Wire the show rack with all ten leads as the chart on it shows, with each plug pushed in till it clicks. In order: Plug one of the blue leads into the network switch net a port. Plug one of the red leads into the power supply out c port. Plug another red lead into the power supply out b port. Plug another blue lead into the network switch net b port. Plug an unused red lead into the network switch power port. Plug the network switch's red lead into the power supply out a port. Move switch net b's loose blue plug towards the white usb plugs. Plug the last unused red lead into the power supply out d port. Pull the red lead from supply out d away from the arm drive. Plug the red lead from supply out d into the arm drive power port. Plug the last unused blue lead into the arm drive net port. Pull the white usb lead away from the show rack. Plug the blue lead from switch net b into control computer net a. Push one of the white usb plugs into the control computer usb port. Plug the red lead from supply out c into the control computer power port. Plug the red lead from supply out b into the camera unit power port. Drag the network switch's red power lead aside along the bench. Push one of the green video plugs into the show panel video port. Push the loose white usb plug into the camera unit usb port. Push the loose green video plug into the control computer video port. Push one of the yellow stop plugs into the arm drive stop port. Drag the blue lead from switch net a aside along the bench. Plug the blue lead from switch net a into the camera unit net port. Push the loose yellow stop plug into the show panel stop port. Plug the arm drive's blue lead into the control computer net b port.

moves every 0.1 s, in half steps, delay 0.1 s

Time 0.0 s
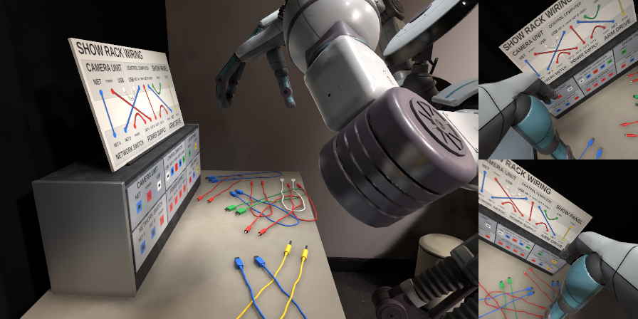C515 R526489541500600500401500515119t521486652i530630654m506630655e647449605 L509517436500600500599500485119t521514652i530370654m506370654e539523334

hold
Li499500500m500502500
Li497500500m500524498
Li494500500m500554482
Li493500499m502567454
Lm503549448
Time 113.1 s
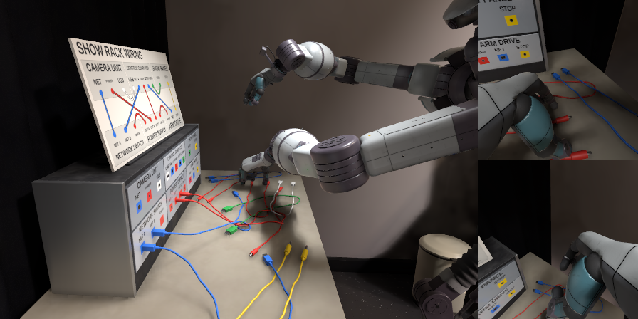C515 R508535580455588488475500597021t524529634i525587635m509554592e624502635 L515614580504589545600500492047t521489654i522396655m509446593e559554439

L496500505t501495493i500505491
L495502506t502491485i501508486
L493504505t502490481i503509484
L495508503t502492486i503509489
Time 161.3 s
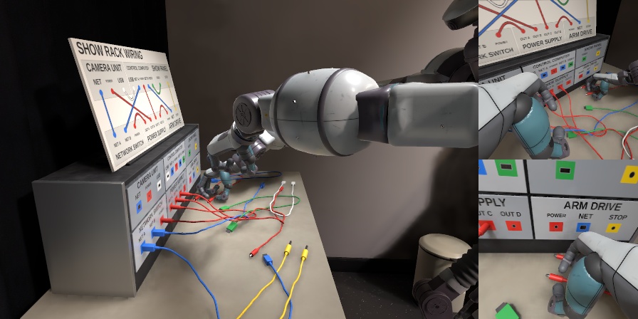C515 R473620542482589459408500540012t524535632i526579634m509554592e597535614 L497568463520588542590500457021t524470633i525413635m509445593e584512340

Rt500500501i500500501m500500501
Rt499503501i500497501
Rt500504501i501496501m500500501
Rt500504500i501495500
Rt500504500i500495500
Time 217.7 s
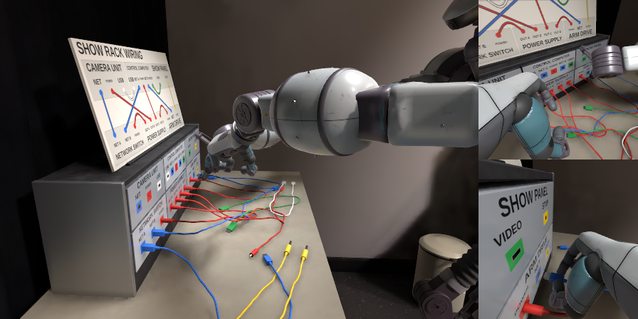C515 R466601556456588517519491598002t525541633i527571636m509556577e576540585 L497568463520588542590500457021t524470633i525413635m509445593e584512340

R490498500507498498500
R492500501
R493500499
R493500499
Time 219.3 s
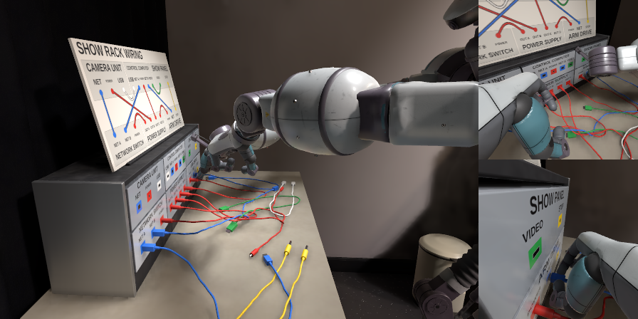C515 R461601557456588516510487599002t524541633i527571636m509556578e574538582 L497568463520588542590500457021t524470633i525413635m509445593e584512340

R479500501
R476500501500498500500
R476500501
R497504500500500500500
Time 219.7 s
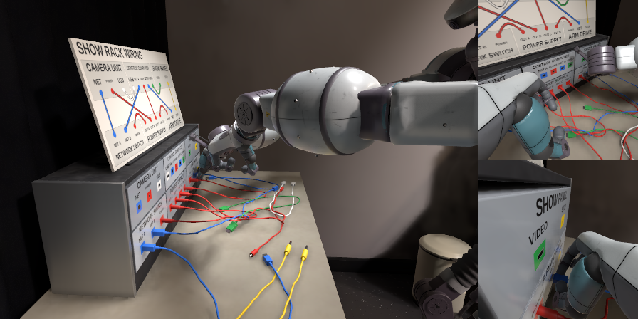C515 R459600557455588516510487599001t520542633i527571636m509556578e574538581 L497568463520588542590500457021t524470633i525413635m509445593e584512340

R500502500
hold
hold
hold
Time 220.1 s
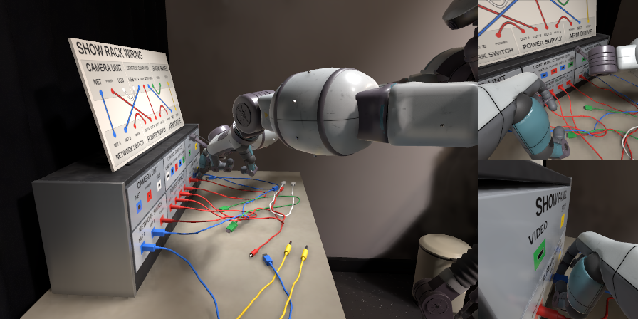C515 R460601557455588516511487599001t521542633i528571636m509556578e574539582 L497568463520588542590500457021t524470633i525413635m509445593e584512340

hold
R500502500500500500500
hold
hold
hold
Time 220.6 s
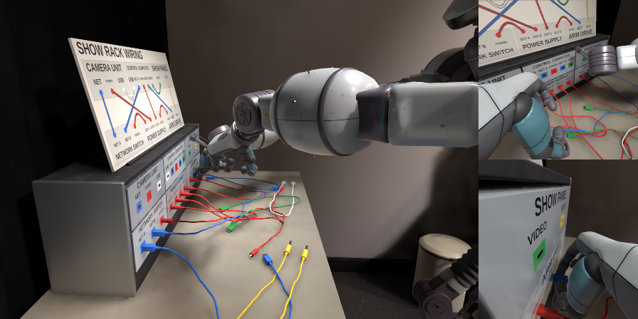C515 R460601557455588516511488599001t521542633i528571636m509556578e574539582 L497568463520588542590500457021t524470633i525413635m509445593e584512340

hold
Rt503513494i502487493
Rt499500500i500499500
Rt500499500i500501500
Rt500499500
R497502500t501499500
Rt500499500i500501500
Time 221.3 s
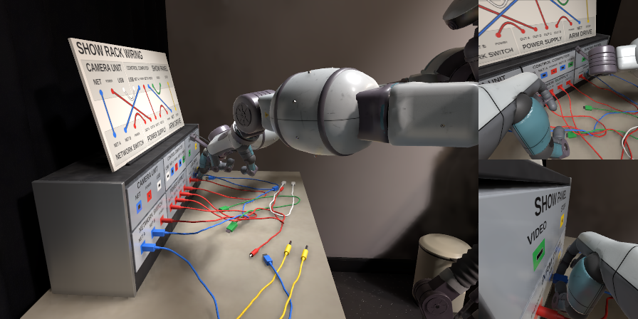C515 R460601557455588516511487599004t521540633i528573636m509556578e574539582 L497568463520588542590500457021t524470633i525413635m509445593e584512340

Rt500495500i499505500m500500501
Rt502492500i498510499m500499506
Rt503491500m500499507
Rt504493500i499504499m500500507
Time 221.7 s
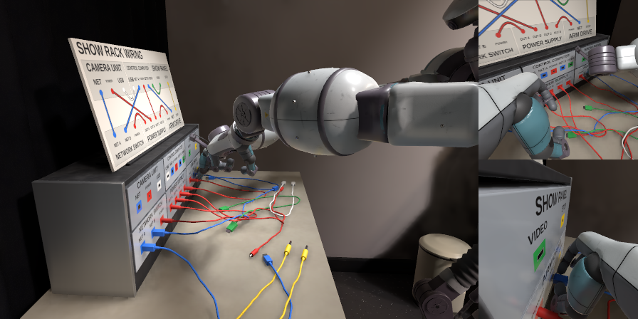C515 R460601557455588516511487599011t521536632i526579635m509555582e574539582 L497568463520588542590500457021t524470633i525413635m509445593e584512340

R501500496t504495501m500500507
R502498494499500502500i500499500m500500507
R508500493496498502500t503496500
R515502494492498501500t502496500m499500503
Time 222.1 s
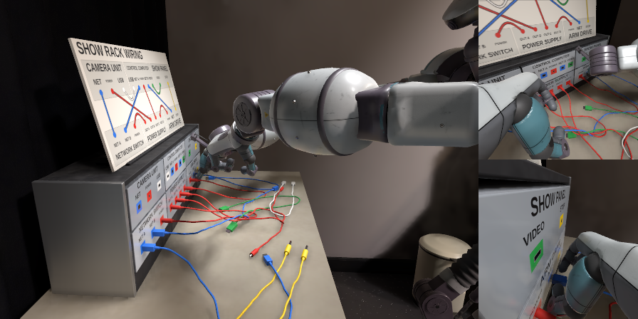C515 R460601557455588515510488599015t525533632i526581635m509555591e575539583 L497568463520588542590500457021t524470633i525413635m509445593e584512341

R521504496489500501500t501497500
R522502495488500503500t499497501
R518502496490500503500t499498501
R511502499494500501500t499500500
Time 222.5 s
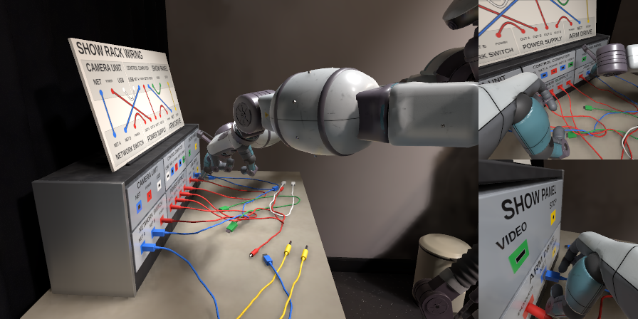C515 R464601556453588508509496599017t526531632i526581635m508555592e578540588 L497568463520588543590500457021t524470633i525413635m509445593e584512340

R504502501497500500500t499500501
Rt498502501
Rt498503501
Rt499501500i500499500
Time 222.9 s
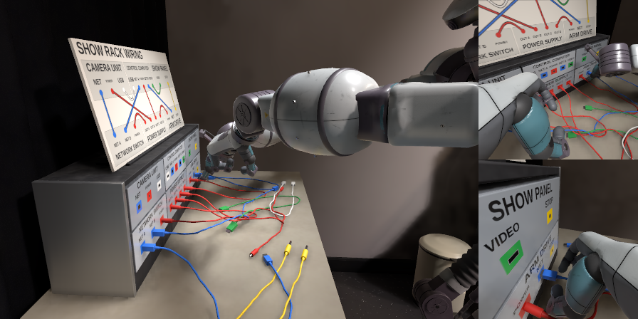C515 R465602556453588506509498600016t525532633i526581635m508555592e579541590 L497568463520588543590500457021t524470633i525413635m509445593e584512340

Rt500503500i501495500
Rt500505500
Ri500495500
Ri500495500
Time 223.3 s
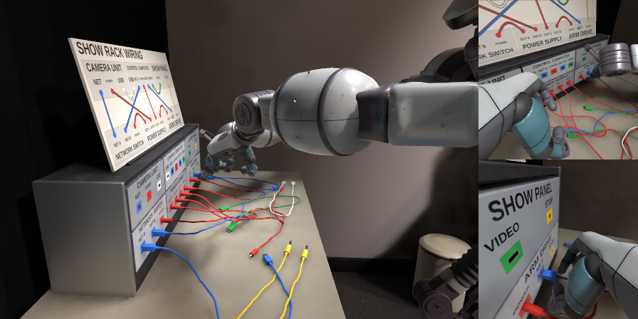C515 R465602556453588506509498600010t524536634i527577635m508555592e579541590 L497568463520588542590500457021t524470633i525413635m509445593e584512340

Rt500503499i500495500
Ri501495500
Rt500503500i501495500
Rt500504500i500500501
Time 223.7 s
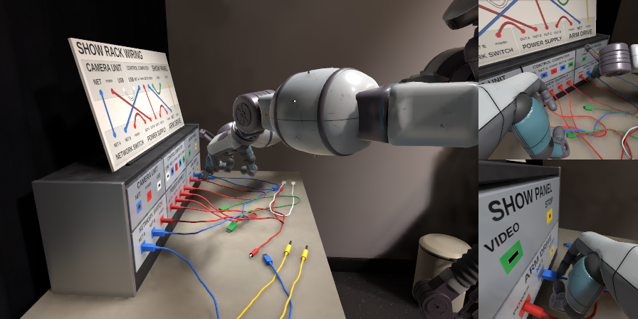C515 R465602556453588506509498600003t524540633i527571635m508555592e579541590 L497568463520588542590500457021t524470633i525413635m509445593e584512340

Rt500504500i500501500
Rt500505500
Rt500504500
Rt500499500i500499500
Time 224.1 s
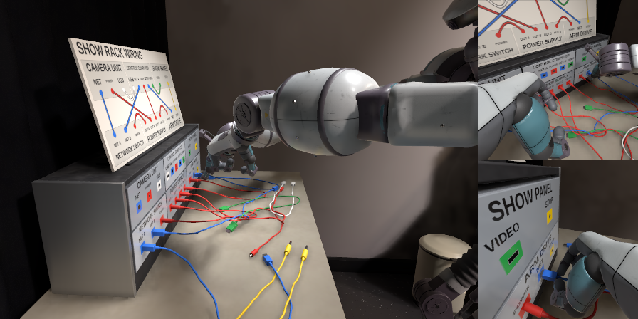C515 R465602556453588506509498600000t524544633i527572636m508555592e579541590 L497568463520588542590500457021t524470633i525413635m509445593e584512340

Rt501502498i501495498m500499499
Rt501505497i501492496m501500496
Rt501507497
Rt501508496i501492496m500500496
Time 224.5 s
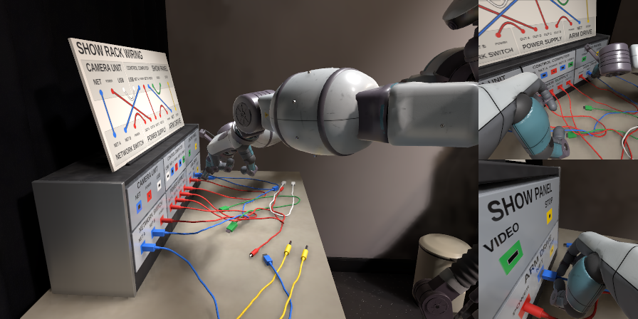C515 R465602556453588506509498600000t524543633i527571635m509555589e579541590 L497568463520588542590500457021t524470633i525413635m509445593e584512340

Rm500500496
Rt501507497i501494497m500500496
Rm500500496
Rm500500496
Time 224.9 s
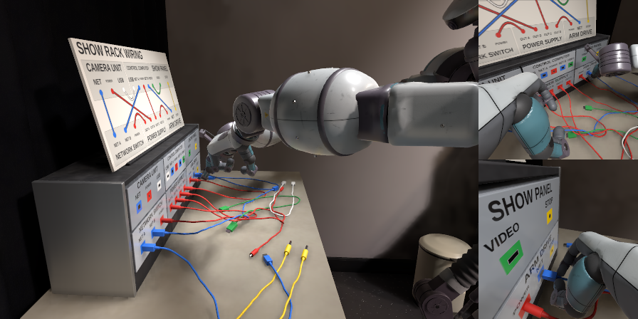C515 R465602556453588506509498600000t524543633i527571636m509555585e579541590 L497568463520588542590500457021t524470633i525413635m509445593e584512340

Rt501508496i502492496m500500496
R497500500t501512494i502489494m500500496
R494500501i502488494m500501497
R492500501t502514493i503486492
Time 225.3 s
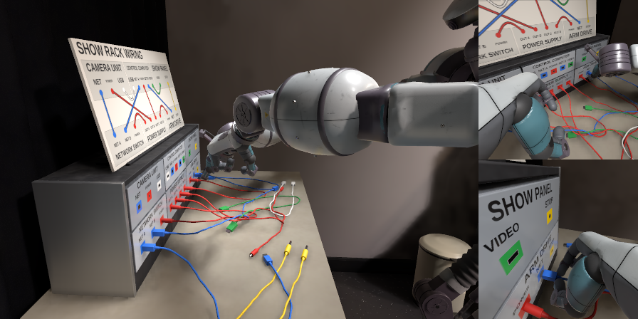C515 R465602556453588506510498600000t524544633i527571636m509555580e579541590 L497568463520588542590500457021t524470633i525413635m509445593e584512340

R489500501t503517492i504484491
R487500500497500500500t504519490i504481489
R484500500t504521488i502478486
R482502501t505524486i502476484
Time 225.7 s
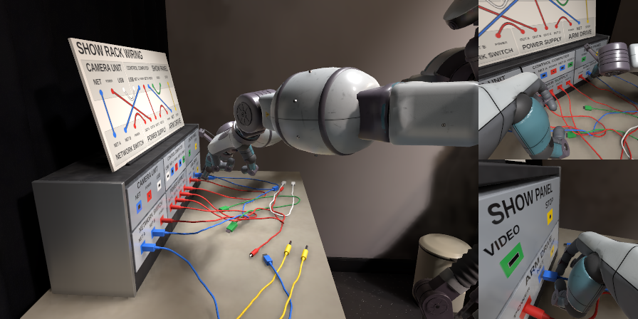C515 R465601556452588505510499600000t522544633i528572636m509556579e579541590 L497568463520588542590500457021t524470633i525413635m509445593e584512341

R482502501t507526484i505474482
R479502501e490488490
R476502501e490490487
R496504499
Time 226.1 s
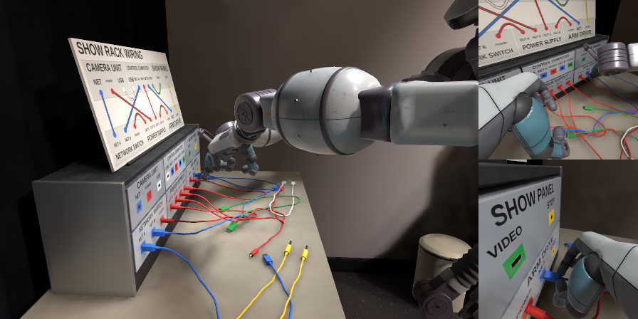C515 R464602556452588505510499599000t520544633i527572636m509556579e579541589 L497567463520588542590500457021t524470633i525413635m509445593e584512340

hold
hold
hold
hold
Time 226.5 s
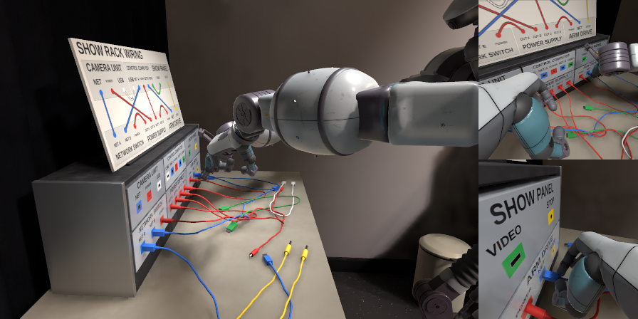C515 R464602556452588505510499600000t522544633i527571636m509556579e579541590 L497568463520588542590500457021t524470633i525413635m509445593e584512340

hold
R490500497
R485500496501500498500
R484498498
R483498499
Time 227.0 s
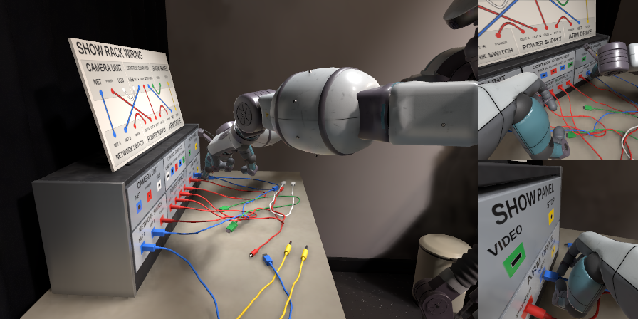C515 R464602556453588506510499599000t521544633i527572636m509556579e579541589 L497568463520588542590500457021t524470633i525413635m509445593e584512341

R482500501
R483500502
R479500504
R478502505
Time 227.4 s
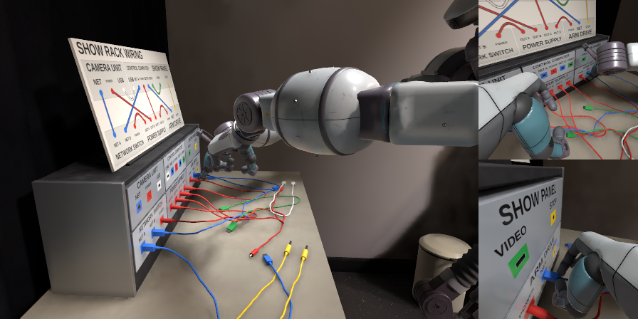C515 R463601556453588506510499599000t521544633i527571636m509556579e578541588 L497568463520588542590500457021t524470633i525413635m509445593e584512340

R478504505
R475506506
R476508504
R476510504
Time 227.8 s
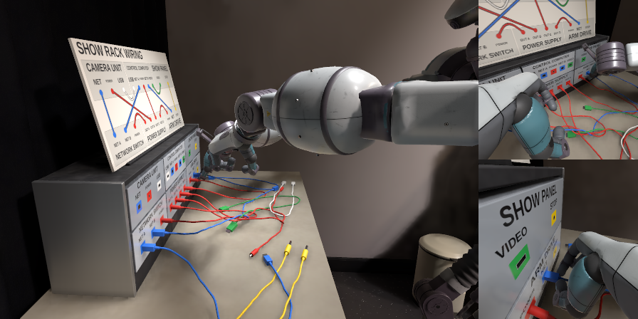C515 R463601556453588506510499600000t520544633i527572636m509556579e578541588 L497567463520588543590500457021t524470633i525413635m509445593e584512340

R478510503
R479510501
R482506496
R482504496
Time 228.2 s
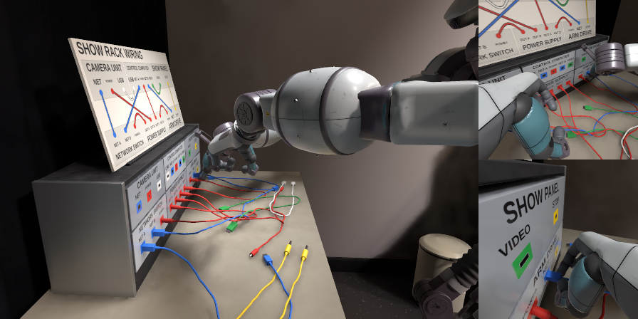C515 R462602556452588506510499599000t518546631i527570635m509556579e578541587 L497568463520588542590500457021t524470633i525413635m509445593e584512340

R482502496
R482500496
R482498496
R481496498
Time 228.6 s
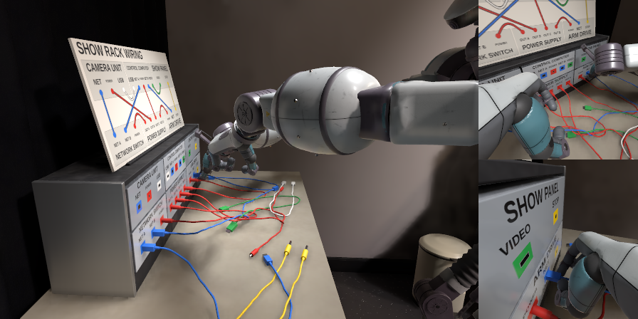C515 R462602556452588506511498599000t518546631i527570635m509556579e578541587 L497568463520588542590500457021t524470633i525413635m509445593e584512341

R481496498
R482494501
hold
R482496501
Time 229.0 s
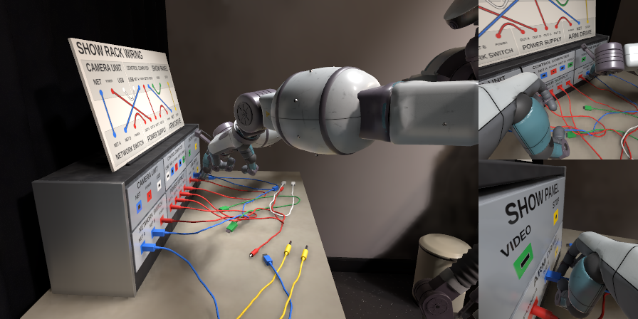C515 R462602556453588506510499599000t518546631i527570635m509556579e578541587 L497568463520588542590500457021t524470633i525413635m509445593e584512340

R480498502
hold
R482500501
R480500499
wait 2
R497504500500500500500
hold
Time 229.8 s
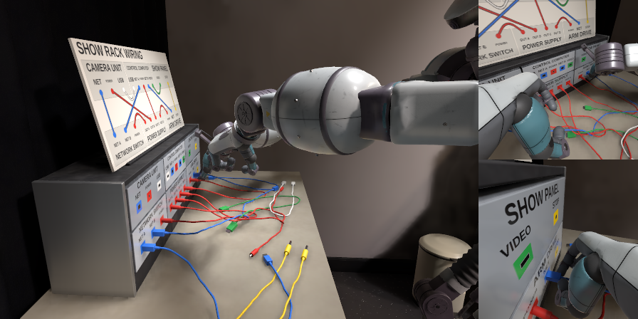C515 R462602556452588506510499599000t518547631i527570635m509556579e578541587 L497567463520588542590500457021t524470633i525413635m509445593e584512340

R493504499
hold
R500500500500500500500
hold
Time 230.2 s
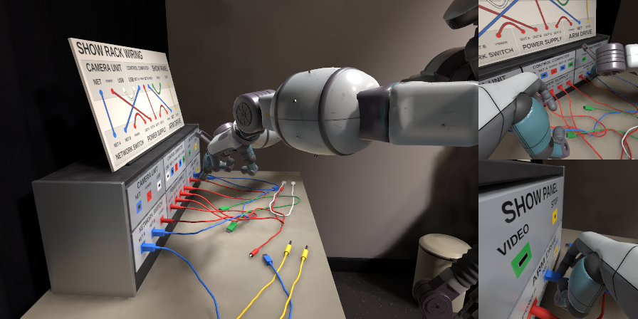C515 R462602556452587507511498599000t519546631i527570635m509556579e578542587 L497568463520588542590500457021t524470633i525413635m509445593e584512340

hold
hold
hold
R500500500
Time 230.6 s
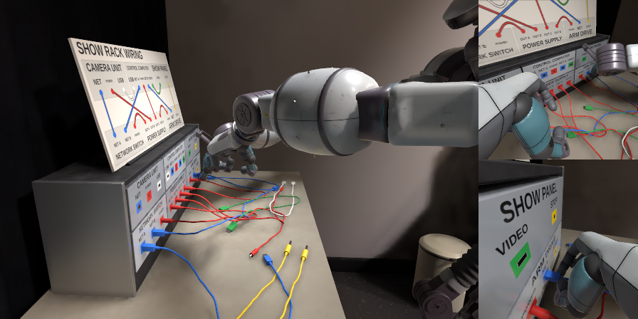C515 R462602556452587507511498599000t520546631i527570635m509556579e578542588 L497568463520588542590500457021t524470633i525413635m509445593e584512340

hold
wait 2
Rt508523488i505477485 L508500509t500497500i500503500
Rt507513494i503487492m500499504 L518498522499498502500t500494500i501507500
Rt505499500i500501498m500498509 L535498543496494502500t500491500i501510500
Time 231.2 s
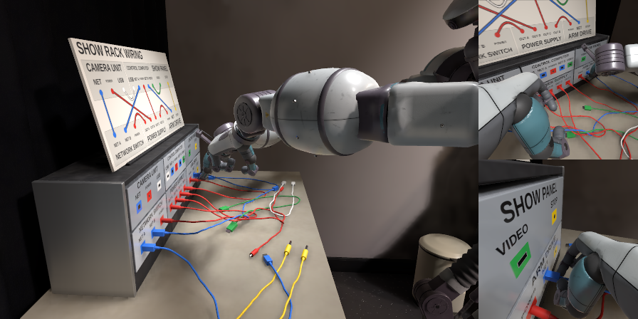C515 R462602556452587507511498599000t520546631i528570635m509556579e578542588 L498568464520588543590500457019t524469633i525414635m509445593e584512341

Rt504492502i499508500m500500510 L550496563493490502500t500495500i500504500
Rt504492502i496509500m500500508 L565500582490488503500t501496498i501505497m500500498e475474529
Rt504497502i498504501m500500506 L576508594489486504500t500505500i500502500m500501500e465478541
R490498503t502496501i498502500 L580518599488486506500t500502500i500504500e454494558
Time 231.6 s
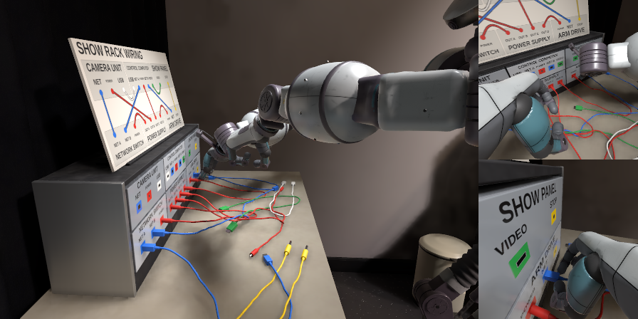C515 R463602556452587507511498599007t524539633i527577635m509555590e578542588 L509568478515591539593500464008t524462632i526422634m509445592e580508344

R486496502500498497500t501495500i499502500 L580526599488486503500t500499501m500500501e447502570
R498490499t501495500 L577536599488484503500e440508585
R521490496498496499500t500499500i500501500 L577548597488484503500t500496500e439516597
R548474497499482502500t499498500i500503500 L575552592489486501500t500497499i500502499e441524606
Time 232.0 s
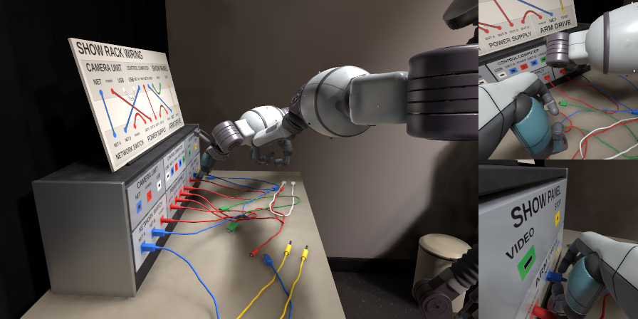C515 R462601556453588506510498600012t526534633i526579635m509554593e578541587 L526575499508594532597500475007t524462633i527425635m509446593e570508358

R571456495500462500500t499496500i499507500 L573556591490488503500t501488495i502511495m500500497e445528607
R581440488498442499500t499494500i499508500 L573566588493494502500t500499500i500500501m499500500e454540604
R574422477498428499500i499505500 L568570585t500500501i500500501e463548601
R563414466498422499500 L566580578i499494503m500500502e472560593
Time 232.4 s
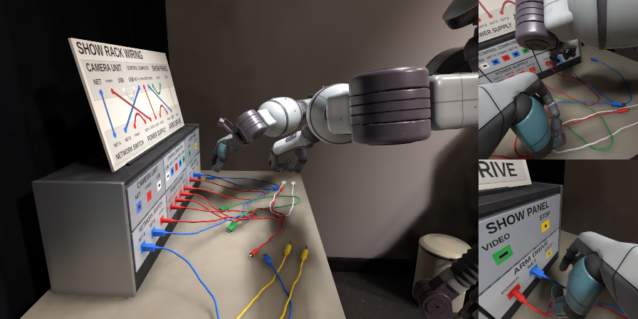C515 R478588552454588487471499596021t524530634i525587635m509554593e593534610 L543589520505596527598500482000t525457632i527428634m508446592e556517386

R551410459498420499500 L560584573e480568589
R540404455498420499500 L550588563e488568583
R537402453498422499500 L541588551e495564567
R537400450497440498500 L525564530e500546541
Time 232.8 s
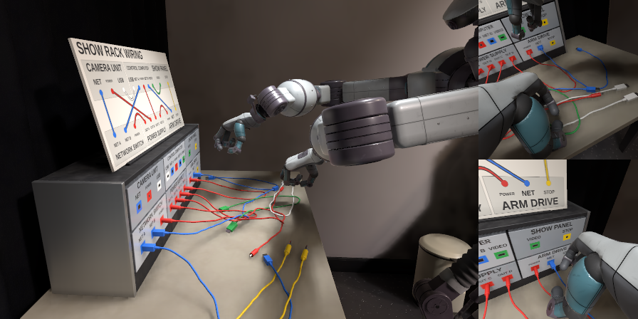C515 R488569542470589465423499564021t524529634i525587635m509554593e607523624 L555608534505596527598500482003t525458633i527425635m509446593e553532403

R538396449496462499500 L510538510
R540398443497482500500 L501518498
R538404446e488460493 L500508497
R533420455e486462492
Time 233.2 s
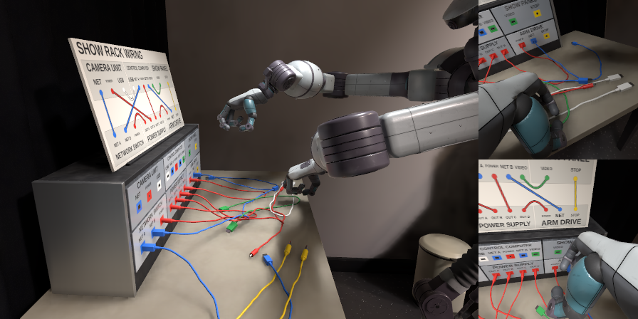C515 R496548530476588459414500551021t524529634i525587635m509554593e607515625 L556613535505596527598500482003t525458633i527425635m509446593e554536405

R527436466e486468489 L500502500
R519456476500498497500
R510470485
R503490492
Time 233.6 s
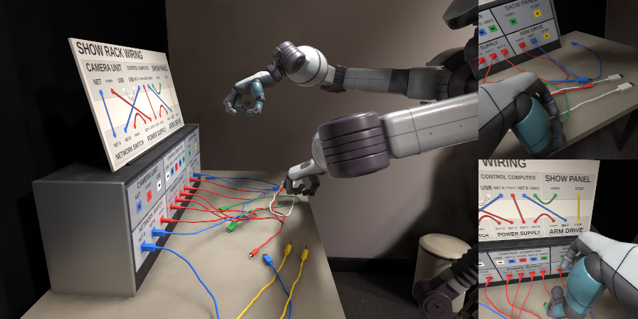C515 R501538525477588459414501550021t524529634i525587635m509554593e605510624 L556613535505596527598500482003t525458633i527425635m509446593e554536405

hold
hold
hold
L500504503
L500510503
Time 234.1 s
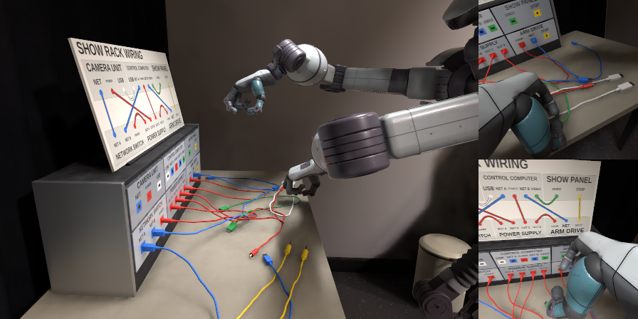C515 R501537524477588459413501550021t524529634i525587635m509554593e605510623 L556613535505596527598500482003t525458633i527425635m509446593e554536405

L499518504
L499524504
L500524503e503512510
L500522503e501508508
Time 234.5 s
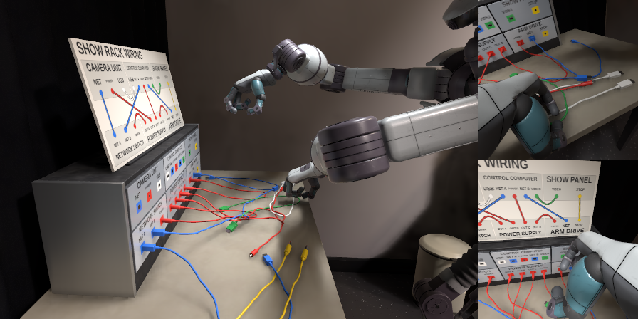C515 R501537524477588459413501550021t524529634i525587635m509554593e605510623 L556617536505596527598500482003t525458633i527425635m509446593e554539406

L499516502500498500500
L500512500
hold
Lt500498501i500501501
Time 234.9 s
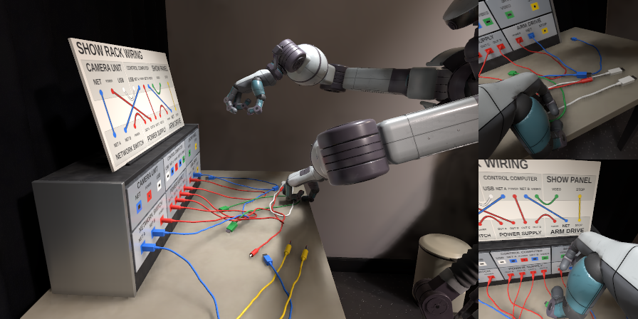C515 R501537524477588459413501550021t524529634i525587635m509554593e605510623 L556620537505596527598500483002t525458633i527426635m509446593e554540407

Lt499495501i500504501
hold
Lt500496500i499500500
L503510500t500497501i500498500
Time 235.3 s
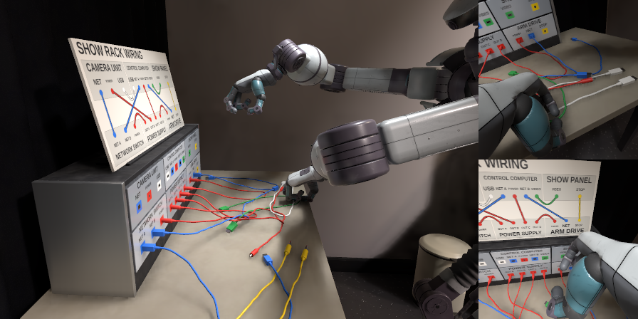C515 R501537524477588459413501550021t524529634i525587635m509554593e605510623 L556620537505596528598500483000t524454633i527428636m509446593e554540407

Lt500497500i500498500
hold
Lt500497500
Lt499497501
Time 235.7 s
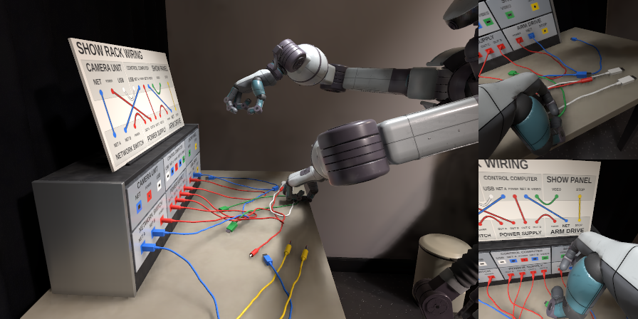C515 R501537524477588459413501550021t524529634i525587635m509554593e605510623 L556620537505596527598500483000t525451633i527426635m509446593e554540407

hold
Lt499498501
Lt499497501
hold
Lt500497500
